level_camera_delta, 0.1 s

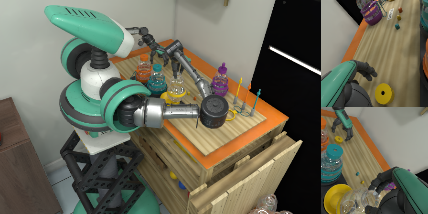R 96 743 1082, 1 100 1, 42 -1 91, 27, tips 15 24 124, 25 66 125, 6 66 125, -10 43 56, -22 42 51. L 4 924 1462, 0 100 0, -96 0 27, 68, tips 15 -5 125, 24 -88 126, 6 -88 126, -10 -40 66, -21 -39 60. Base. Camera 1848, 1 66 75, 100 -2 0

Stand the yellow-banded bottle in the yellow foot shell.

R478502526501500500485t504533488i496483494m499485494r500500500l501499501 L500500500500500500501t500500500i500500500m500500500r500500500l500500500 B500500500
